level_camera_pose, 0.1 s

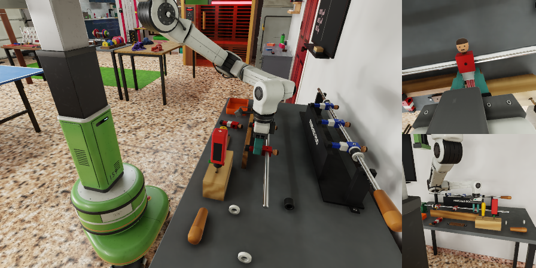R 216 466 693, -1 100 0, -26 0 -96, 26. Base. Camera 1366, 0 50 86, 100 0 0
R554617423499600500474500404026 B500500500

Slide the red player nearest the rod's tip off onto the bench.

R552616415493600502474500404020
